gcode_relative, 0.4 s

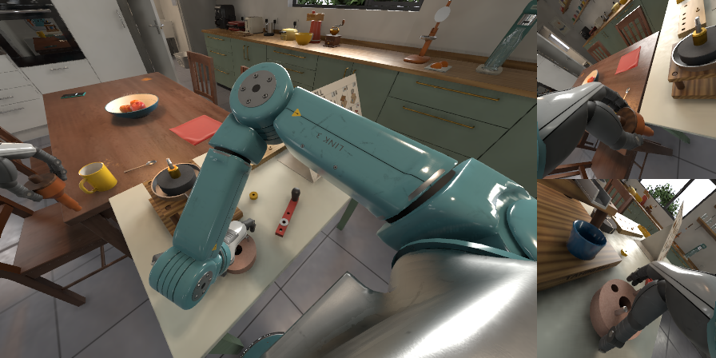R 376 -100 26, 5 -10 -99, 48 -87 11, 96, tips 15 -19 120, 21 106 124, 4 108 124. L 681 198 193, 0 0 -100, -82 57 0, 46, tips 14 -14 125, 21 -74 125, 4 -76 125. Base. Camera 163 -47 493, 57 -41 -71, -59 -81 0

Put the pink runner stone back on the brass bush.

T1 G91 G1 X0.0 Y0.0 Z0.0 A0.0 B0.0 C0.0 S95.9
T1 M100 (thumb) -0.3 -7.4 -4.1
T1 M100 (index) -0.1 -12.9 0.3
T1 M100 (middle) 0.1 -15.3 0.0
T2 G91 G1 X0.0 Y0.0 Z0.0 A0.0 B0.0 C0.0 S30.9
